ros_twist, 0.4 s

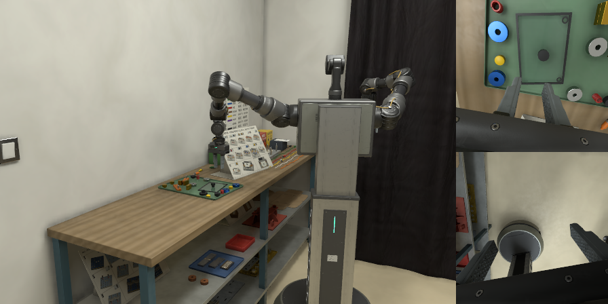R 568 -274 256, 0 0 -100, 0 -100 0, 110. L 65 587 120, 1 0 -100, 44 90 0, 32. Base. Camera -1886 256 612, 97 14 -20, 14 -99 0

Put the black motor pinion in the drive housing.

right_twist: {linear: {x: 0.000, y: 0.000, z: 0.000}, angular: {x: 0.00, y: 0.00, z: 0.00}}
right_gripper: {position: 0.110}
left_twist: {linear: {x: -0.220, y: 0.086, z: -0.104}, angular: {x: 0.02, y: 0.01, z: 0.39}}
left_gripper: {position: 0.032}
cmd_vel: {linear: {x: 0.000, y: 0.000}, angular: {z: 0.000}}
